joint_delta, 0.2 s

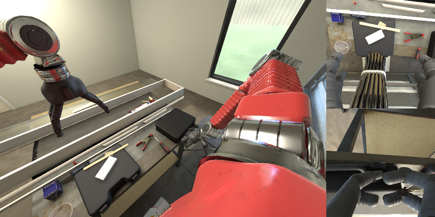R joints -28 101 -42 123 149 30 -147, 277 -478 51, 53 2 -85, -5 100 -1, 0, tips 1 -2 148, 18 11 108, -18 12 108, -18 -12 108. L joints 106 6 -86 83 -76 97 -11, 467 -63 419, 0 0 -100, 0 -100 0, 126, tips 18 74 147, 18 -74 147, -18 -74 147, -18 74 147. Torso joints 482. Camera 83 -60 686, 53 -55 -64, -72 -70 0

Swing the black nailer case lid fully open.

R418480600477535490464500t500501500i500500500m500500500r500500500 L500501500501500500500500
